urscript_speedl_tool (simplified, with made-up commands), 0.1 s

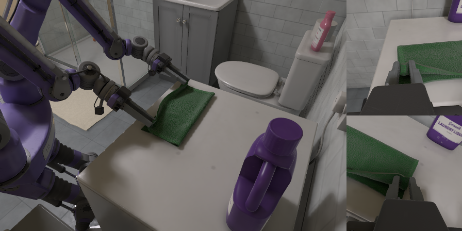R -73 536 553, 80 50 -33, -23 -25 -94, 18. L 52 539 791, 80 32 -52, -53 -4 -85, 18. Camera 1433, 1 68 73, 100 -1 0

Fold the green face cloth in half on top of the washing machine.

right: speedl(in_tool([-0.022, 0.021, -0.026, 0.00, 0.00, 0.00]), a=5)
right: rq_move(139)
left: speedl(in_tool([-0.009, -0.026, -0.030, 0.00, 0.00, 0.00]), a=5)
left: rq_move(141)
